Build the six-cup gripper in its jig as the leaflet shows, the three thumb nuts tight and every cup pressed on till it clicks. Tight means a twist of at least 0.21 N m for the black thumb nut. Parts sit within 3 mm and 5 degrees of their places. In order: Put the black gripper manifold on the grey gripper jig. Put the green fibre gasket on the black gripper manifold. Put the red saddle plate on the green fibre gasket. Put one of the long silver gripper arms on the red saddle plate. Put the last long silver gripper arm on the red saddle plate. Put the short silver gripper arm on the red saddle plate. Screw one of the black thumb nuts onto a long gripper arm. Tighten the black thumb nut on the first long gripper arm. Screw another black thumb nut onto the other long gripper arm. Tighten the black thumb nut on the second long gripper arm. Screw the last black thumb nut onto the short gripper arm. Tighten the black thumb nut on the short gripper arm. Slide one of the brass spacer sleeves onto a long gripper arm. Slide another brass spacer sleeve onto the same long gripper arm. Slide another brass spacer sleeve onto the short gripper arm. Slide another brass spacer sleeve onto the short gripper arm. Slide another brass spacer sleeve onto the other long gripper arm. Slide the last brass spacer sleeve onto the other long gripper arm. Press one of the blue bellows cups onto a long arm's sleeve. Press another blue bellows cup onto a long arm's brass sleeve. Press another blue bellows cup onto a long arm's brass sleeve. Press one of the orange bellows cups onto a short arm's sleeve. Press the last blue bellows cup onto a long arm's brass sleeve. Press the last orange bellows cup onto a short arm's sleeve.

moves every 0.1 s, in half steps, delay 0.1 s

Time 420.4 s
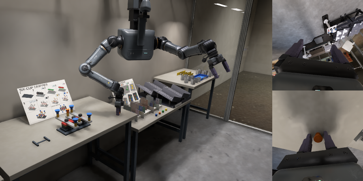C518 R470703686500600501515499599041e399605684 L649581595550583473583464542094e603560694

hold
R500500500500500500497
hold
R500500500500500500497
hold
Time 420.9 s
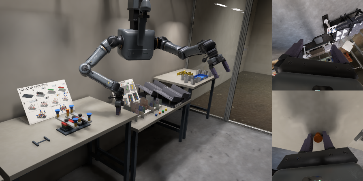C518 R470703686500600501515499599032e399605684 L649581595550583473583464542094e603560694

R500500500500500500497
hold
R500500500500500500497
hold
R500500500500500500497
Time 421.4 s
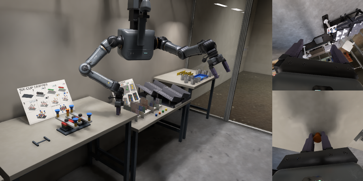C518 R470703686500600501515499599027e399605684 L649581595550583473583464542094e603560694

hold
hold
R500500500500500500497
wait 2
R493468490500500500497
R481438476
R461436453
R444448436
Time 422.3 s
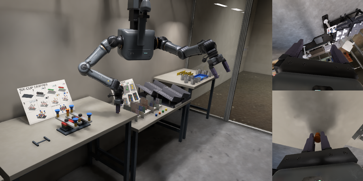C518 R467695683500600501515499599023e394599681 L649581595550583473583464542094e603560694

R435458427
R436464425
R436466425500500500497
R435466423
R433466424503500501500
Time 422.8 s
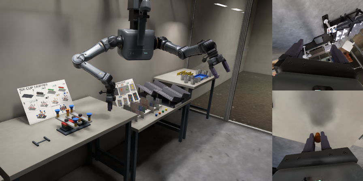C518 R451685664500600501515499599023e386585680 L649581595550583473583464542094e603560694

R433466424
R435466423
R435466423
R436466425
R434466426
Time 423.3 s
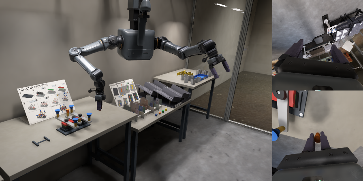C518 R431674641500600502515498599022e380571680 L649581595550583473583464542094e603560694

R434466426
R435466423
R435468423
R436472425
R438492430501498502500
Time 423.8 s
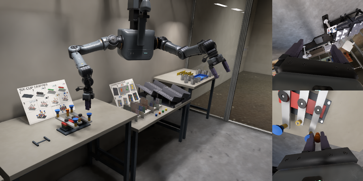C518 R415666622500600502515498599022e380569678 L649581595550583473583464542094e603560694

R446518437
R466544459500500500500
R485554483e523522479
R496538496
hold
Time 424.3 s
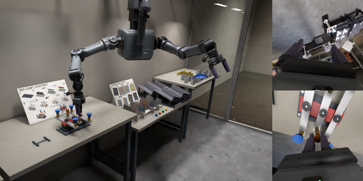C518 R403672608500600503515497599022e387575671 L649581595550583473583464542094e603560694

R498502501
R499500503501500502507
R501500502500500500507
R500500500500500500507
hold
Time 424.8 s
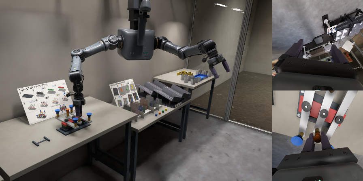C518 R403673608500600502515498599026e388575671 L649581595550583473583464542094e603560694

R500500500500500500507
R500502500500498500500
R499506498500492500507
R499508498500472500500
R499506498500446500500
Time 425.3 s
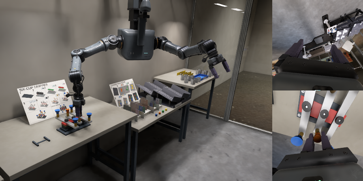C518 R403674608499600503509497600027e388575671 L649581595550583473583464542094e603560694

R501504497500426500500
R502504499500414500500
R500506500500420500500
R498506501500436500500
R500504500500456500500
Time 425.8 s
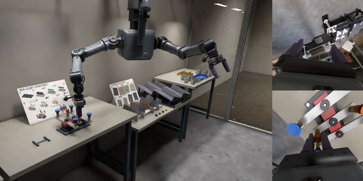C518 R403676608498600502443497582027e388574670 L649581595550583473583464542094e603560694

hold
hold
R498500501500500500500
hold
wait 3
R497500499
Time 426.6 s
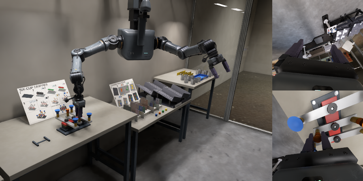C518 R403676608498600501432498573027e388574670 L649581595550583473583464542094e603560694

hold
hold
R497502499500500500490
R497504499
R498506501
